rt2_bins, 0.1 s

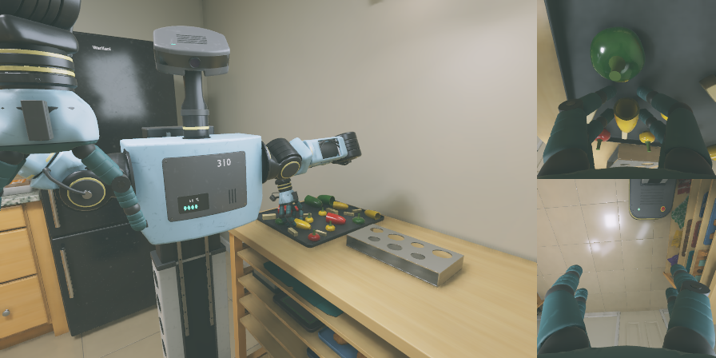R 381 -250 1219, 0 0 -100, 0 100 0, 112, tips 19 -66 131, 19 66 131, -19 66 131, -19 -66 131. L -148 453 886, 30 10 -95, -32 95 0, 25, tips 19 21 131, 19 -21 131, -19 -24 131, -19 25 131. Base. Camera 717 -216 1330, -82 52 -23, 54 84 -1

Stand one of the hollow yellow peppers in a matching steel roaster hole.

0 128 128 128 128 128 128 0 128 128 128 128 128 128 128 128 128 128 128 128 128 128 133 128 128 128 192 128 128 128 128 128 128 128 128 128 128 128 128 128 128 128
